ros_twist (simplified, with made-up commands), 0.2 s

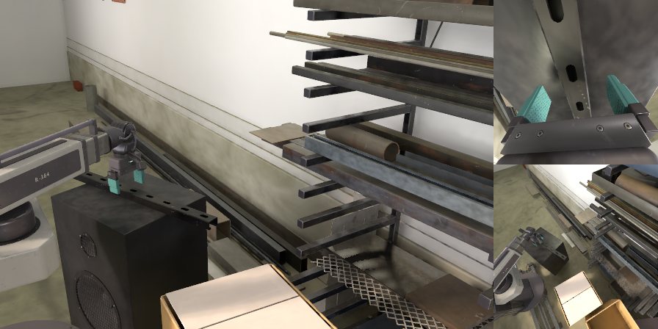R 443 266 598, 0 0 -100, -92 -39 0, 94. Camera 4 -1178 1256, 49 79 -37, 85 -53 1

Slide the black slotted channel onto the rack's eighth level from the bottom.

twist: {linear: {x: 0.000, y: 0.000, z: -0.098}, angular: {x: 0.00, y: 0.00, z: 0.00}}
gripper: {position: 0.094}
